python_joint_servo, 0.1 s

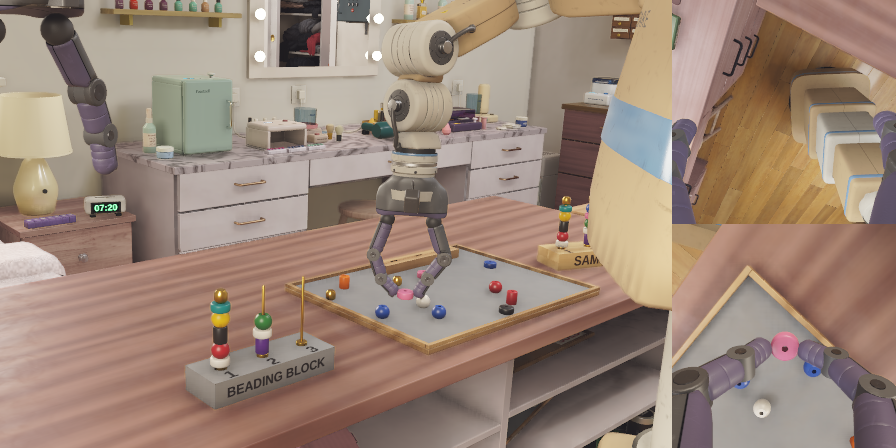R joints 90 44 -114 104 -63 -3 136, 355 -293 70, -2 8 -100, 98 22 0, 18, tips 0 -17 146, 0 18 146. L joints 125 23 -122 78 -80 34 -132, 453 280 307, 0 0 -100, 0 -100 0, 126, tips 0 75 146, 0 -74 147. Torso joints 627. Base. Camera 95 687 410, 34 -91 -25, -93 -36 4
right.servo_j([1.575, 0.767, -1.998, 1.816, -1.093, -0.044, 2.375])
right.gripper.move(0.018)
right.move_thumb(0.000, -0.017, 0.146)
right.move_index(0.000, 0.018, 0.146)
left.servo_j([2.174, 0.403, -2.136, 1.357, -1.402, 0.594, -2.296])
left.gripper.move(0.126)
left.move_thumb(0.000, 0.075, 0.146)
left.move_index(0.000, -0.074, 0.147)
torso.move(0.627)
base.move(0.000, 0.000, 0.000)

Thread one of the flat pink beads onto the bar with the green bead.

right.servo_j([1.654, 0.641, -1.989, 1.768, -1.130, 0.046, 2.429])
right.gripper.move(0.003)
right.move_thumb(0.000, -0.014, 0.145)
right.move_index(0.000, 0.015, 0.146)
left.servo_j([2.175, 0.403, -2.136, 1.356, -1.403, 0.596, -2.297])
